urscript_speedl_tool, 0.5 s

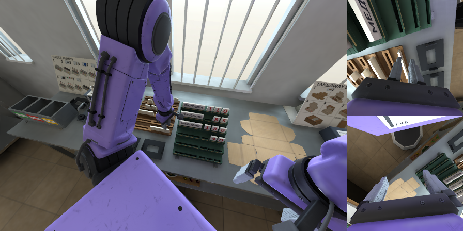R 197 313 24, 0 100 0, -73 0 68, 94. L -43 563 378, 0 100 -1, -62 -1 -78, 22. Base. Head 43 51. Camera 694, 0 78 63, 100 0 0

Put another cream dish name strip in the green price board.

speedl(in_tool([0.000, 0.000, 0.000, 0.00, 0.00, 0.00]), a=5) # right
rq_move(0) # right
speedl(in_tool([-0.078, -0.008, 0.063, 0.01, 0.00, -0.71]), a=5) # left
rq_move(196) # left
set_base([0.000, 0.000, 0.000])
set_head([0.00, 0.00])
